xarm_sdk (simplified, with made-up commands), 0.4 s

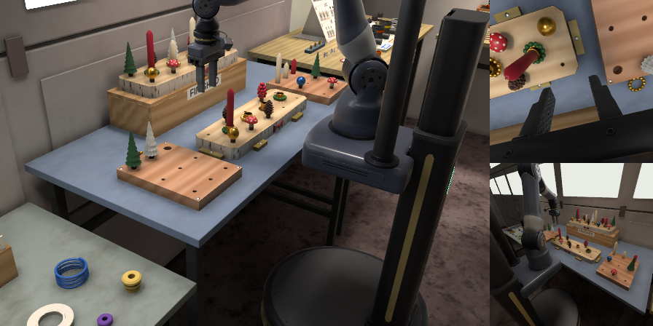R 435 233 209, 0 -1 -100, 1 100 -1, 45. Base. Camera -281 1282 680, 42 -76 -49, -86 -50 4
arm.set_servo_cartesian([435.1, 233.2, 209.0, -179.6, 0.0, 179.2])
arm.set_gripper_position(345)
base.move(0.0, 0.0, 0.0)

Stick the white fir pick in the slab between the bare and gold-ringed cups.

arm.set_servo_cartesian([475.8, 325.6, 184.8, -179.9, 0.1, 179.2])
base.move(0.0, -0.1, 0.0)
